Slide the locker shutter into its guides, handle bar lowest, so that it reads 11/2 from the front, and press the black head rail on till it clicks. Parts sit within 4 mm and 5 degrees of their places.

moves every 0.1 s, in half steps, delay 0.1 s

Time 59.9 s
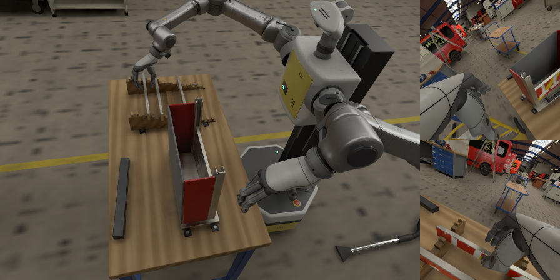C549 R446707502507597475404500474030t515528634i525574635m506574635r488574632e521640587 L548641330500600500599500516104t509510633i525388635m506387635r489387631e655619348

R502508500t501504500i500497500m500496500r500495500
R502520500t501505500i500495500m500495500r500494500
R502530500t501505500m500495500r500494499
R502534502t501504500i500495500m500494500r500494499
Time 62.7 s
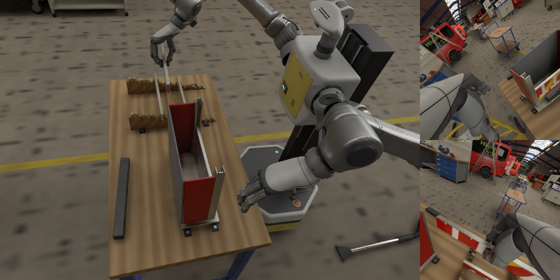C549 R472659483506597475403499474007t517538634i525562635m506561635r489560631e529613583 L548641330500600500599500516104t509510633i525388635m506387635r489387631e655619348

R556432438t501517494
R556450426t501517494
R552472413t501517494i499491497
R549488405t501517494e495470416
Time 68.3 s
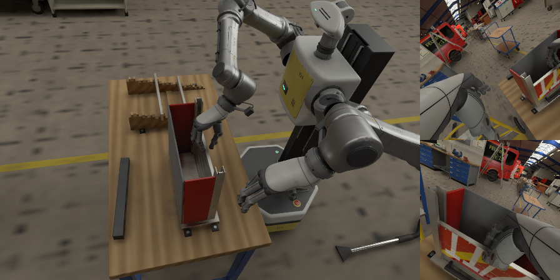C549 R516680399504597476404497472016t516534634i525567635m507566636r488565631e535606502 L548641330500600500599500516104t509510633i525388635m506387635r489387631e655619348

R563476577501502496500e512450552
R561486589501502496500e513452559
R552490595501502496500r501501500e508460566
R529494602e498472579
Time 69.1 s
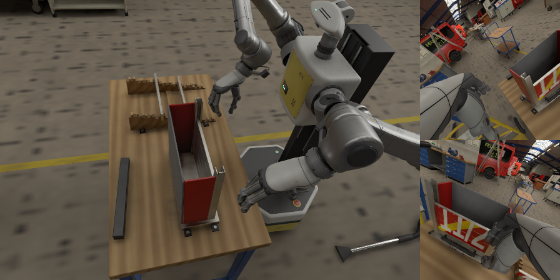C549 R530672436506597475403499474030t515528634i525574635m507574636r489574631e537589534 L548641330500600500599500516104t509510633i525388635m506387635r489387631e655619348

R467516604e491514598
R460524597e492520592
R455534592e491530586
R452542586e488536579
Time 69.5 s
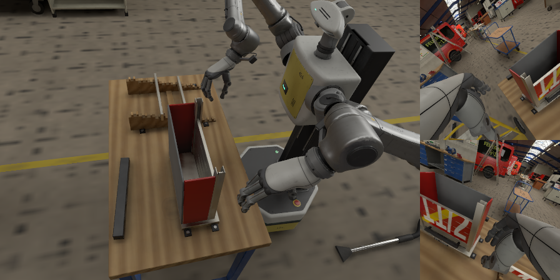C549 R522675458506597475403500474030t515528634i525574635m507574636r489574631e535591557 L548641330500600500599500516104t509510633i525388635m506387635r489387631e655619348

R449548581e489542573
R447550579e491542569
R447550579e495544568
R447548579e500542565
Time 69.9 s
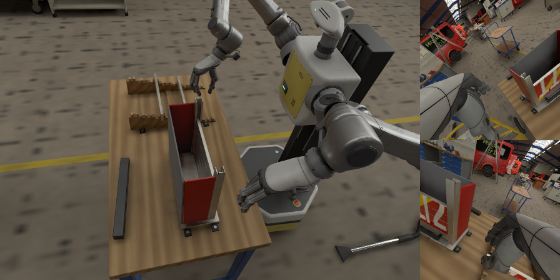C549 R509687478507597475403500474030t515528634i525574635m507574636r489574631e533603578 L548641330500600500599500516104t509510633i525388635m506387635r489387631e655619348

R447550579e503542561
R447550579e505544557
R449550577e508542554
R454552572e507540546
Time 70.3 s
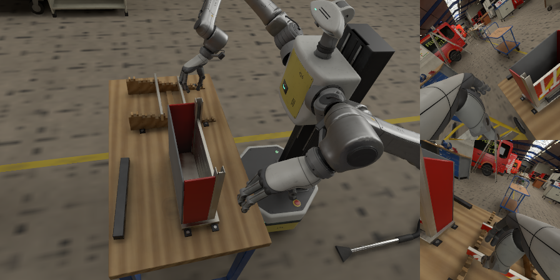C549 R497699495507597475403500474030t515528634i525574635m507574636r489574631e535612592 L548641330500600500599500516104t509510633i525388635m506387635r489387631e655619348

R461552565e504536537
R471552554e500532526
R483550542
R491544531
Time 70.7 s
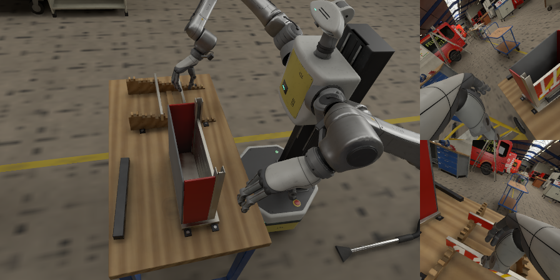C549 R490709507507597475403500474029t515528634i525574635m507574636r489574631e535617597 L548641330500600500599500516104t509510633i525388635m506387635r489387631e655619348

R496536524
R500518514
R501504504
hold
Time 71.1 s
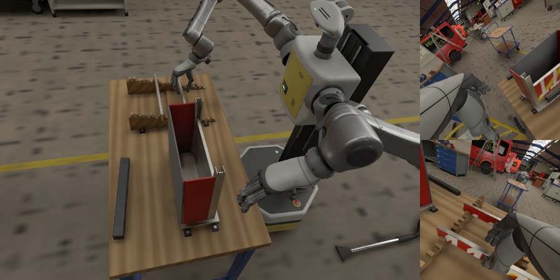C549 R488717512507597475403500474029t515528634i525574635m507574636r489574631e535622600 L548641330500600500599500516104t509510633i525388635m506387635r489387631e655619348

hold
R502508502t500501500i500498500m500497500r500498500
R500520502t501505500i500495500m500494500r500495500
R500528500r500495500
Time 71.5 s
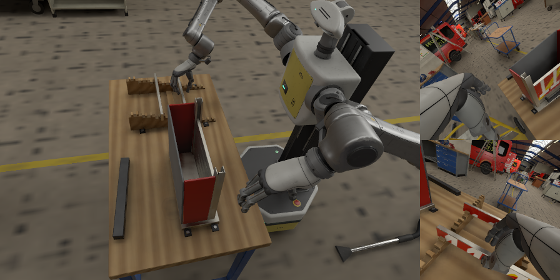C549 R488718512507597475403500474028t515528634i525573635m507572636r489573631e534623600 L548641330500600500599500516104t509510633i525388635m506387635r489387631e655619348

R502532500i500495500m500494499r500495500
R502530502t501503500i500495500m500494499r500495500
R502524502t500503500i500495500m500495500r500495500
R502512500t501503500i500495500m500496500r500495500
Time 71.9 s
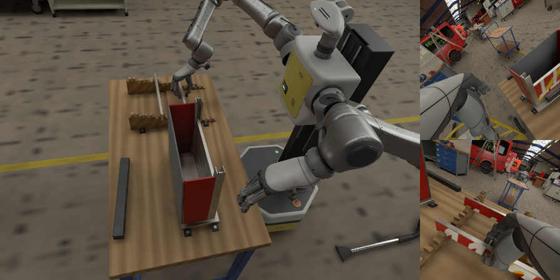C549 R488725511507597476403500474017t516533634i525567635m507565635r489567631e532627599 L548641330500600500599500516104t509510633i525388635m506387635r489387631e655619348

Rt501504500i500495500m500498500r500495500
Ri500494500m500501500r500495500
Rt501504501i499500500m500501500r500494500
Rt500502499i499497498m500498499r500499499
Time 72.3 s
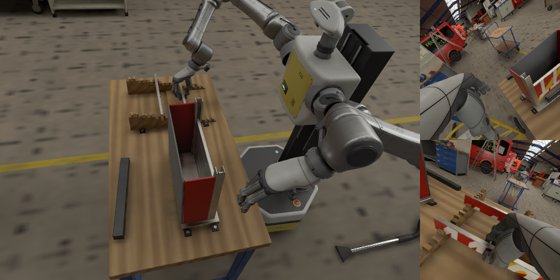C549 R488726511507597476403500474010t516536634i526563636m507563636r489562632e531628599 L548641330500600500599500516104t509510633i525388635m506387635r489387631e655619348

R504500503t501509497i498493497m500496499r500497499
Rt501516494i498488496m500494498r500495498
R502496502t501517494i498488496r500496498
R502480502t501517494m499495498r500496498
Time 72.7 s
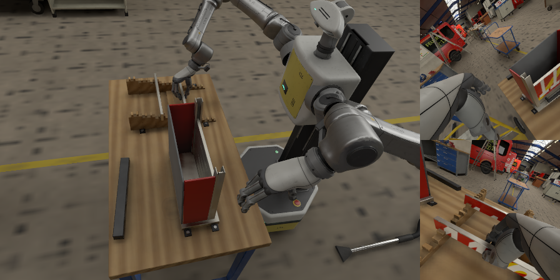C549 R488726511507597476403500474008t516538634i525562635m507562635r489561632e531628599 L548641330500600500599500516104t509510633i525388635m506387635r489387631e655619348

R504458501t501517494m499495498e512470500
R505428495t501517494r500497499e520452499
R506406489t501518494e526444500
R508398475t501518494e523446494
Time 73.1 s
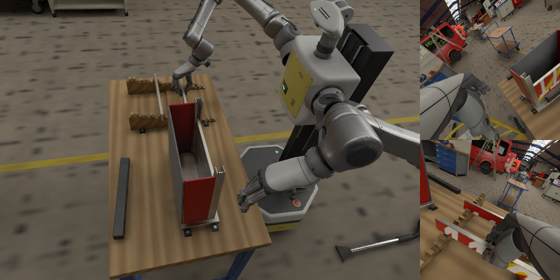C549 R488718511506597475403500474007t516538634i525561636m506561635r489560631e534622599 L548641330500600500599500516104t509510633i525388635m506387635r489387631e655619348

R510402465t501518494e518452487
R510404461t501518494e515458484
R510402459t501518494e513460482
R510402459t501518494e511462481
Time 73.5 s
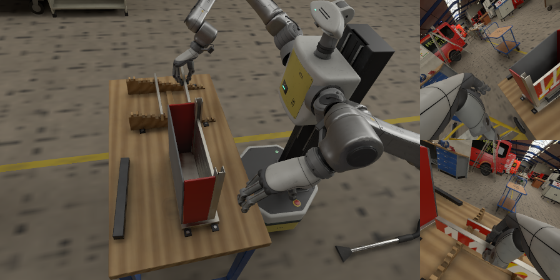C549 R490696504506597476403500474007t516538634i525561636m506561635r489560631e539611597 L548641330500600500599500516104t509510633i525388635m506387635r489387631e655619348

R510404461t501518494e511464480
R510404461t501518494e510466477
R510404459t500518493e508468477
R512402459t500518493e506468475
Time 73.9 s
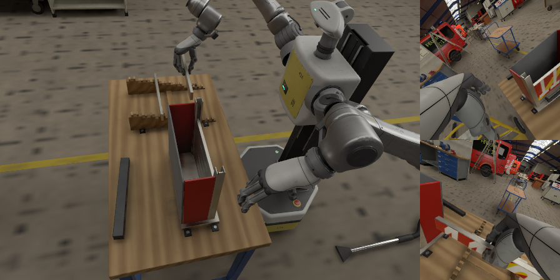C549 R492675495507597476403500474007t516538634i525561636m506561635r489560631e542603593 L548641330500600500599500516104t509510633i525388635m506387635r489387631e655619348

R513404457t500518493e507468471
R514412450t500517494e502466460
R516422440t500517494e498466447
R518438424t500517494e492466432
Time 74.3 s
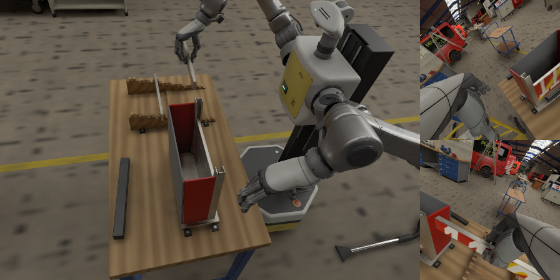C549 R494655484507597476403500474007t517538634i525561636m506561635r489560631e544595586 L548641330500600500599500516104t509510633i525388635m506387635r489387631e655619348

R522458412t500517494e488470421
R525480405t500517494e487474413
R525496403t500517494e488478407
R526502401t499517494e489484405
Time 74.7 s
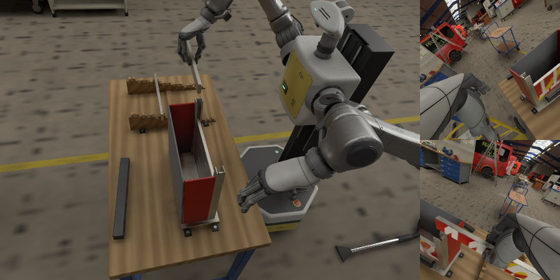C549 R498645465507597476403501474007t517538634i525561636m506561635r489560631e542588569 L548641330500600500599500516104t509510633i525388635m506387635r489387631e655619348

R526502401t499517494e491488403
R525504403t499517494e495494402
R525504403t499517494e499498403
R525504403t499517494e501502403
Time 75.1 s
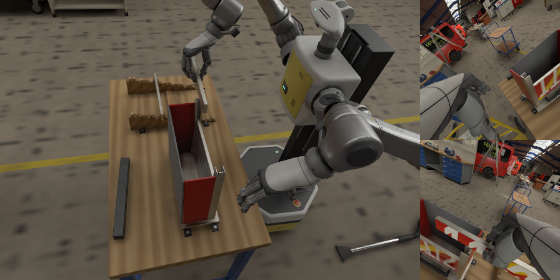C549 R504646442507597476403501474007t517538634i525561636m506561635r489560631e540585547 L548641330500600500599500516104t509510633i525388635m506387635r489387631e655619348

R525504403t499517494e505506402
R525504403t499517494e509512402
R525504403t499517494e511518403
R525504403t499517494e513522403
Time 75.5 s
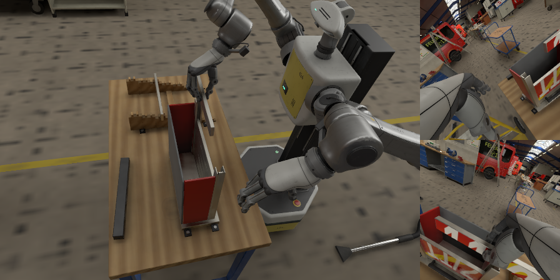C549 R509648420507597476403501474007t517538634i525561636m506561635r489560631e542586525 L548641330500600500599500516104t509510633i525388635m506387635r489387631e655619348

R525504407t499517494e517526407
R519502428t498517494e516526426
R513498454t498517494e512520451
R507496481t498517494
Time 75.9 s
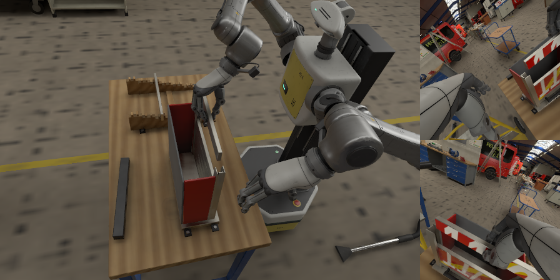C549 R514649400507597476403501474007t517538634i525561636m506561635r489560631e545591506 L548641330500600500599500516104t509510633i525388635m506387635r489387631e655619348

Rt498517494
Rt498517494
Rt498517494
R502500500498498502500t498517494
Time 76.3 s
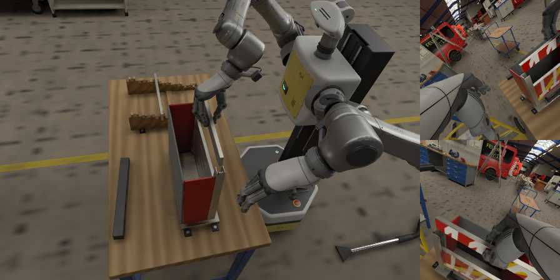C549 R514649397507597476403500474007t517538634i525561636m506561635r489560631e546592503 L548641330500600500599500516104t509510633i525388635m506387635r489387631e655619348

R500508500496496501500t498517494
R499516504495496503500t498517494
R499522506t498517494
R502526502t497517494
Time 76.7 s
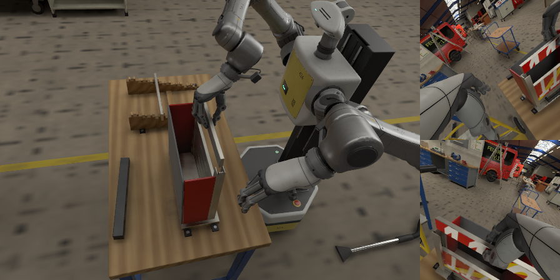C549 R514651397506596474404498472007t517538634i525561636m506561635r489560631e545592504 L548641330500600500599500516104t509510633i525388635m506387635r489387631e655619348

R504532503t497517494
R504532503t497517494i499490497
R501518504t497517494
Rt497517494
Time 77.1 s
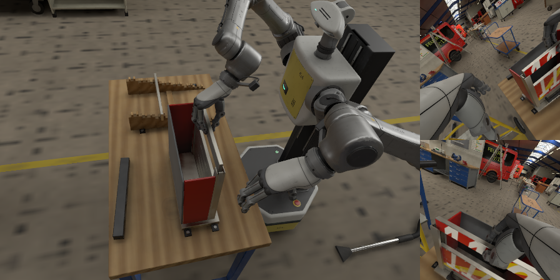C549 R514658397505596473404498472007t517538634i525561636m506561635r489560631e544594504 L548641330500600500599500516104t509510633i525388635m506387635r489387631e655619348

Rt497517494
R502496502t497517494
R502500502t497517494
R504518503498500502500t497517494
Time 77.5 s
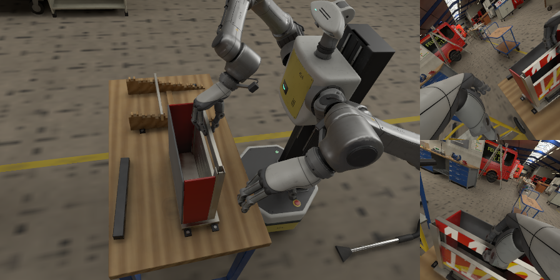C549 R514659397505596473404498472007t516538634i525561636m506561635r489560631e544594504 L548641330500600500599500516104t509510633i525388635m506387635r489387631e655619348

R503538505t497517494
R503562505498500502500t497517494
R502576502t497517494e497520477
R502562502t497517494
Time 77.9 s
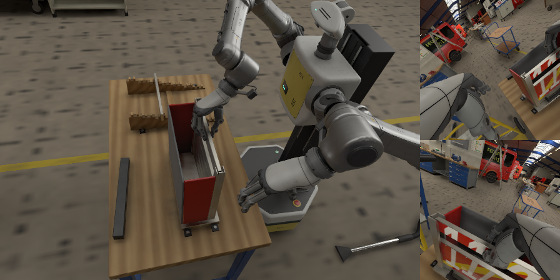C549 R514668397504596472404496472007t516538634i525561636m506561635r489560631e543595503 L548641330500600500599500516104t509510633i525388635m506387635r489387631e655619348

R504536503t496517494
R503514505t496517494
Rt496517494
Rt496517494
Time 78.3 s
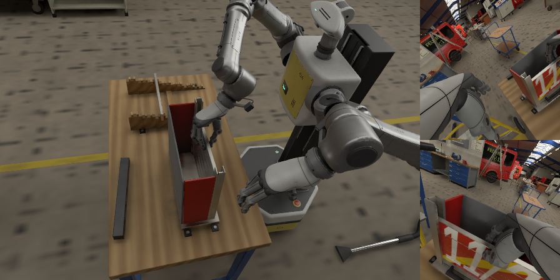C549 R514677397504596472404496472007t516538634i525561636m506561635r489560631e543598500 L548641330500600500599500516104t509510633i525388635m506387635r489387631e655619348

Rt496517494
Rt497513496i499492497m500497499r500498499
Rt499504499i500497499m500499500r500499500
R502496502t500499500i500501500m500501500r500501500
hold
R502492502i499501500m500501500r500501500
R504474503t500500499i500501500m500501500r500502500
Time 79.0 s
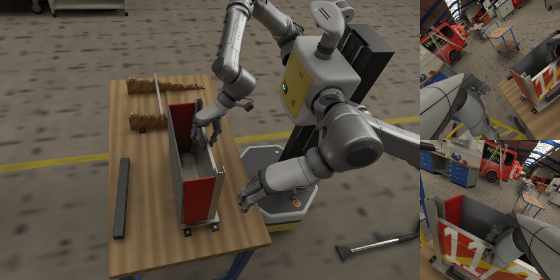C549 R514677397504596472404496472010t516536634i526563636m506562635r489561631e543598500 L548641330500600500599500516104t509510633i525388635m506387635r489387631e655619348

R503454507t500498500i500503500m500503500r500503500
R500434524t499493500i500508500m500507500r500509500
R495420546502500498500t498491500i500510499m500510500r500510500
R488418565505502497500t499493500r500509500
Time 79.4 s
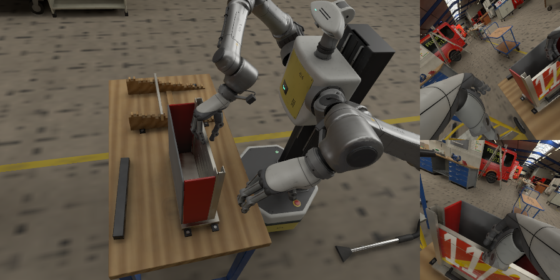C549 R514668399504596472404496472016t516534634i525566636m506565635r489565631e544594504 L548641330500600500599500516104t509510633i525388635m506387635r489387631e655619348

R484426576505502495500t500497500r500505500
R480444590i499501500e491474582
R478464600
R477480608502500498500
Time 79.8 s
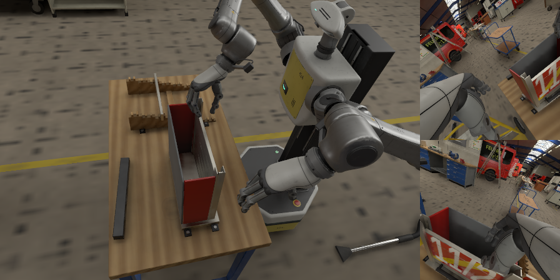C549 R510652418506596474404499473030t515527634i525574635m506573635r489574631e542586526 L548641330500600500599500516104t509510633i525388635m506387635r489387631e655619348

R476494612
R475502609e491500596
R473506609e495504594
R467516604
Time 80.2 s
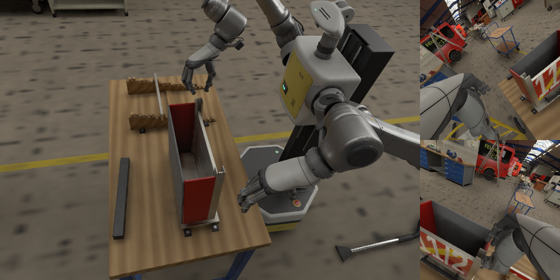C549 R505651438507596474404500473030t515527634i524574635m506573635r489574631e540585543 L548641330500600500599500516104t509510633i525388635m506387635r489387631e655619348

R460530597
R452548586
R448560575
R445566568e479538543
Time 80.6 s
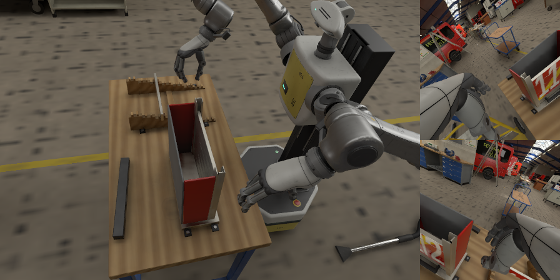C549 R496657459507597475404500473030t515527634i524574635m506573635r489574631e537590562 L548641330500600500599500516104t509510633i525388635m506387635r489387631e655619348

R445566566
R445566566
R445566568
R445566568
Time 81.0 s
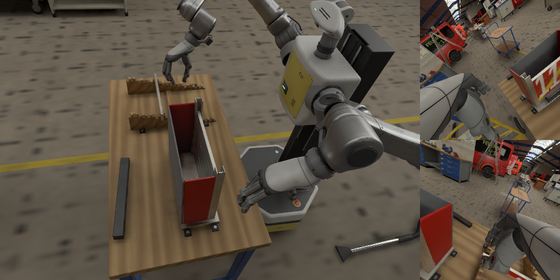C549 R484672473507597475404500473030t515527634i524574635m506573635r489574631e533600572 L548641330500600500599500516104t509510633i525388635m506387635r489387631e655619348

R445566568
R445568566e485548532
R447566565
R452566563
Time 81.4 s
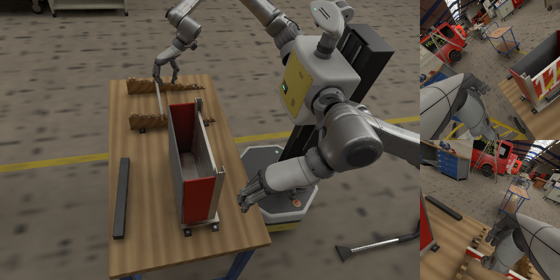C549 R471688488507597475404500473030t515527634i524574635m506573635r489574631e529611581 L548641330500600500599500516104t509510633i525388635m506387635r489387631e655619348

R456566560
R470560550
R482554540
R491546531
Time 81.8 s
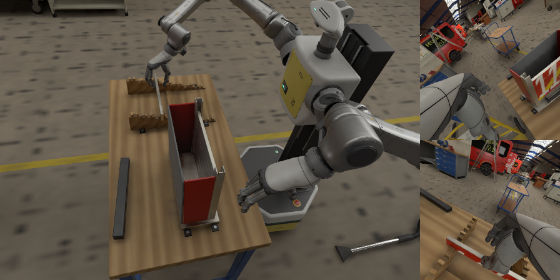C549 R461702500508597475404501473030t515527634i524574635m506573635r489574631e527622587 L548641330500600500599500516104t509510633i525388635m506387635r489387631e655618348

R496536524e495516503
R500520512
hold
hold
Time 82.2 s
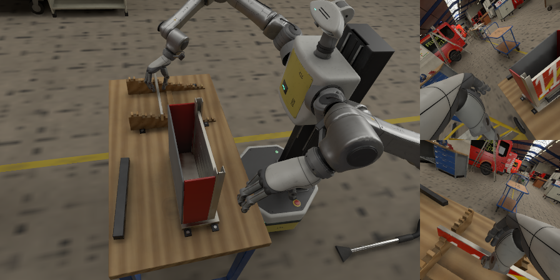C549 R460711505507597475404500473030t515527634i524574635m506573635r489574631e526625589 L548641330500600500599500516104t509510633i525388635m506387635r489387631e655619348

hold
R502508502t500503500i500497500m500496500r500496500
R502518502t501504500i500495500m500495500r500495500
R500528502t501504500m500495500r500495500
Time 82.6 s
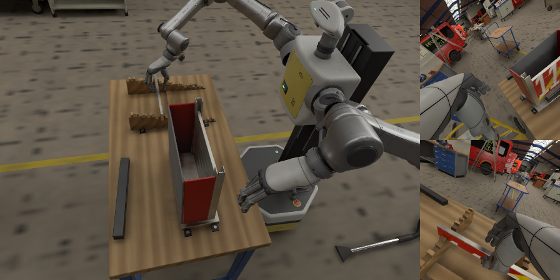C549 R460713505507597475404500473025t515529634i524571635m506570635r489571632e526626589 L548641330500600500599500516104t509510633i525388635m506387635r489387631e655619348

R500532502t501504500i500495500m500495500r500494500
R502530502500502502500i500495500m500495500r500495500
R502524500t500503501i500495500m500495500r500494500
Rt500503501i500495500m500495500r500494500
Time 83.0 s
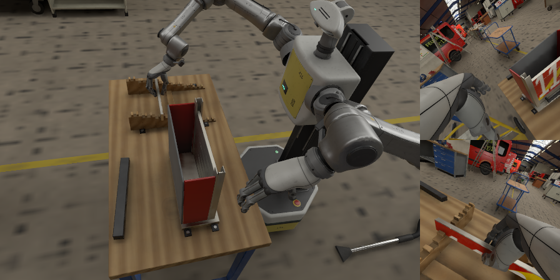C549 R459719505506597475403500474016t516533634i524566636m506565635r489565632e524628587 L548641330500600500599500516104t509510633i525388635m506387635r489387631e655619348

R502502502t501504500i500495500m500495500r500494500
Rt501506500i500495500m500495500r500494500
Rt501506500m500500499r500499499
Rt501507498i500496498m500498498r500497499
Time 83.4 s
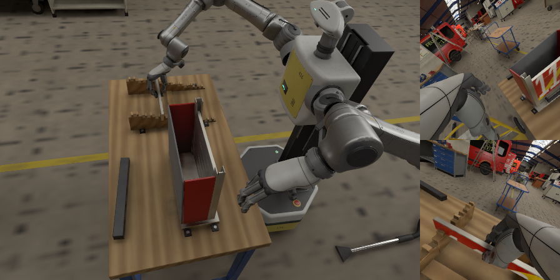C549 R459720505506597475403499474009t516536635i525561636m506561636r489560632e524629587 L548641330500600500599500516104t509510633i525388635m506387635r489387631e655618348

Rt501514495i499493497m500496498r500496498
Rt502519492i498489495m500493497
R504494503t502519493
R504476503t502519494
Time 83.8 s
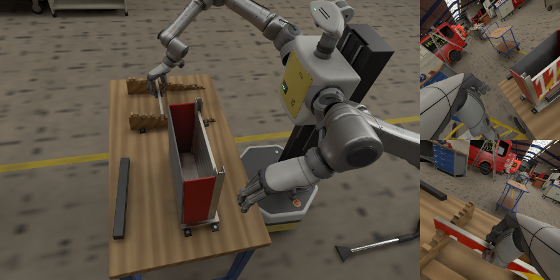C549 R459720505506597475403500474007t516538634i525561635m506561635r489560632e524629587 L548641330500600500599500516104t509510633i525388635m506387635r489387631e655619348

R504454501t502518494i498489496m500493497
R509424493t502518493
R515402484t502519493m500494498e520458503
R522394473t502519494e519450495
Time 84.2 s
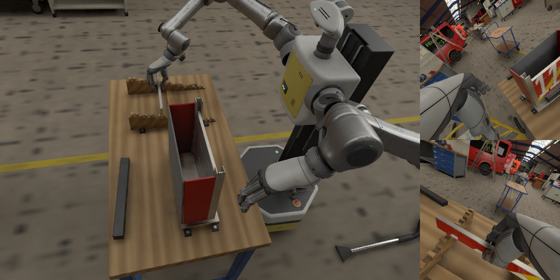C549 R461705503506597475403499474007t516538634i524561635m507560635r489559632e527622589 L548641330500600500599500516104t509510633i525388635m506387635r489387631e655619348

R530398464t501519494e518452491
R533402461t501519494e516454486
R535402459t501519493e515456482
R533400459t501519493e515456480
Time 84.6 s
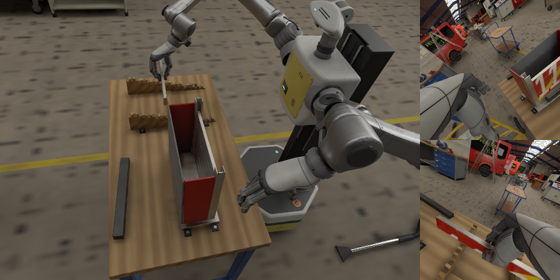C549 R467686496506597475403499474007t516538634i524561635m507560636r489559632e531614587 L548641330500600500599500516104t509510633i525388635m506387635r489387631e655619348

R533402461t501519493e516458478
R533402461t501519493e516460478
R533402461t501519493e514462474
R535406455t501519493e513460468
